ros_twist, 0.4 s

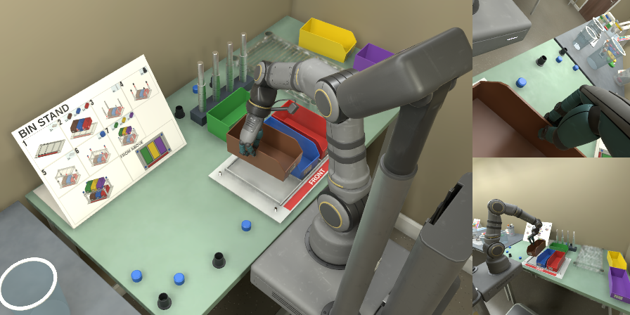R 368 -52 150, 0 -16 -99, -4 99 -16, 0, tips 12 34 104, 18 42 105, 4 43 105. Base. Camera -201 671 1146, 44 -51 -74, -75 -66 1

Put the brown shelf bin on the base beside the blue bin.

twist: {linear: {x: 0.001, y: 0.000, z: -0.121}, angular: {x: 0.03, y: 0.00, z: -0.05}}
gripper: {position: 0.000}
thumb: {thumb_x: 0.000, thumb_y: 0.000, thumb_z: 0.000}
index: {index_x: 0.000, index_y: 0.000, index_z: 0.000}
middle: {middle_x: 0.000, middle_y: 0.000, middle_z: 0.000}
cmd_vel: {linear: {x: 0.000, y: 0.000}, angular: {z: 0.000}}
